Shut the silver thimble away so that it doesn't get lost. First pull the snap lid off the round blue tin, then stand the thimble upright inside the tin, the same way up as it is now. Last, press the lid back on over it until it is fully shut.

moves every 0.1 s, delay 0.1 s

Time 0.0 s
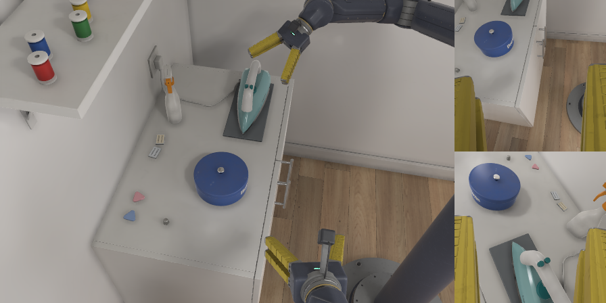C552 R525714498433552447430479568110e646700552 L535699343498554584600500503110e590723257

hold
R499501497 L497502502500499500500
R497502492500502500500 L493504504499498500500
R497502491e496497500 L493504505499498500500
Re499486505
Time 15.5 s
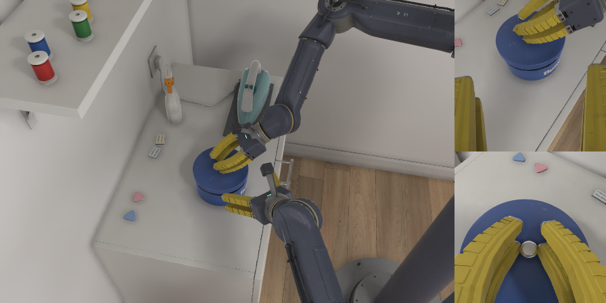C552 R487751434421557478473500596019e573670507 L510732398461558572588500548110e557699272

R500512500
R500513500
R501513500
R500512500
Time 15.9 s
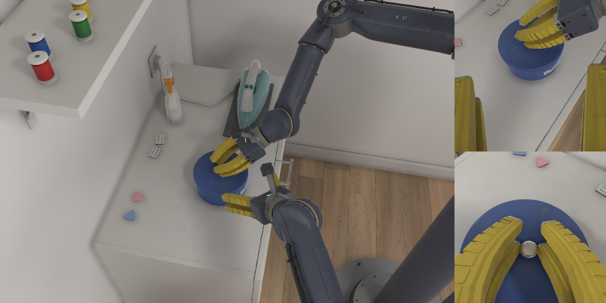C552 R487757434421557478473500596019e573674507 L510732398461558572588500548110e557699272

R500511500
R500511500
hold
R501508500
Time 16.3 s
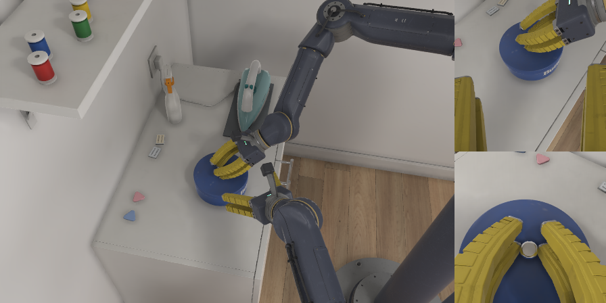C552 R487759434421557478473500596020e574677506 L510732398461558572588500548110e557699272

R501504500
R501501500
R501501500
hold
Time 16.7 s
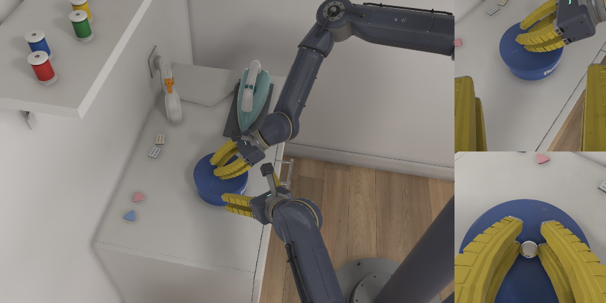C552 R487759434421557478473500596019e574677506 L510732398461558572588500548110e557699272

hold
R501501500500500499509
hold
hold
hold
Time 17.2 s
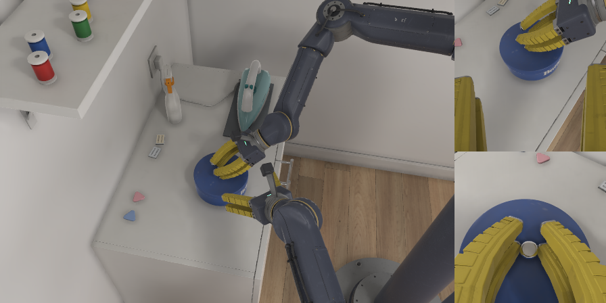C552 R487759434421557478473500596019e574677506 L510732398461558572588500548110e557699272

hold
hold
R500501501
R501498501
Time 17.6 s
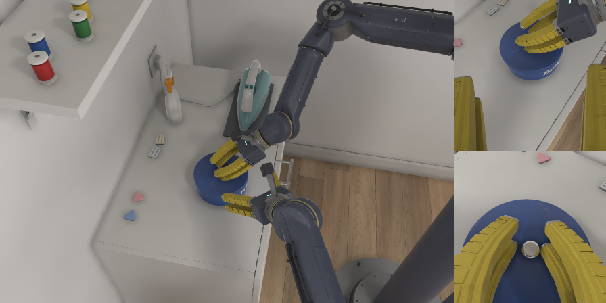C552 R487759434421557478473500596028e574676506 L510732398461558572588500548110e557699272

R503493502
R507486503
R513479504500500500540
R519473505500500500540
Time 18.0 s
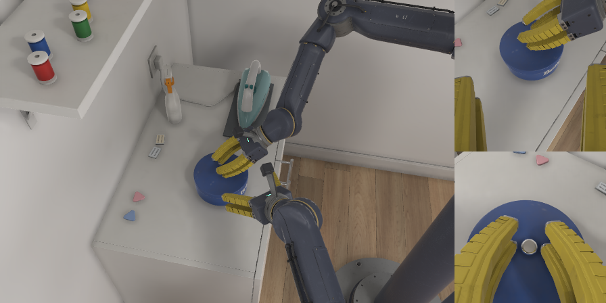C552 R489755434421557478473500596029e574674508 L510732398461558572588500548110e557699272

R524468507500500500540
R528466508500500500540
R528468509500500500540
R526473508500500500540e512476516
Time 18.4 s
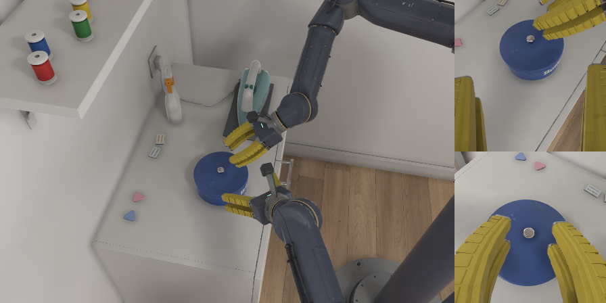C552 R500742437421557478473500596052e579665515 L510732398461558572588500548110e557699272

R520480505500500500540e509481511
R513486503500500500538e506488507
R507493502
R502497501
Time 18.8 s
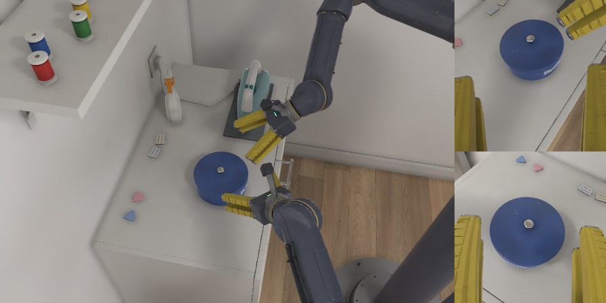C552 R507734439421557478473500596099e583657521 L510732398461558572588500548110e557699272

hold
hold
R500500500
hold
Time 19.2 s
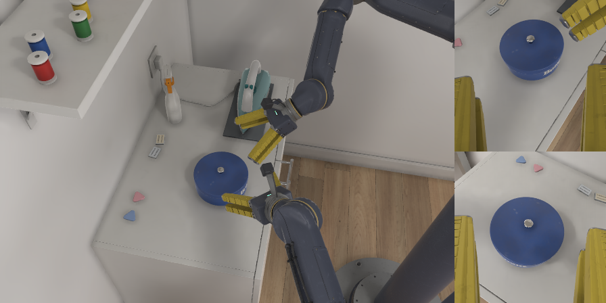C552 R507733439421557478473500596110e583656521 L510732398461558572588500548110e557699272

hold
hold
hold
hold
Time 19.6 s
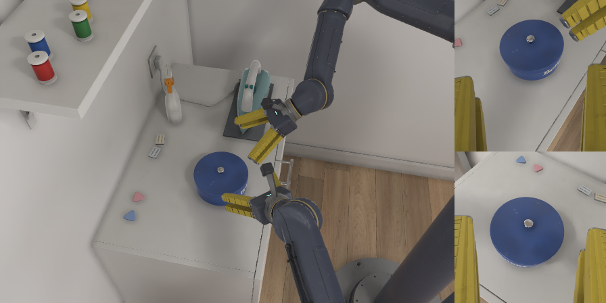C552 R507733439421557478473500596110e583656521 L510732398461558572588500548110e557699272

done
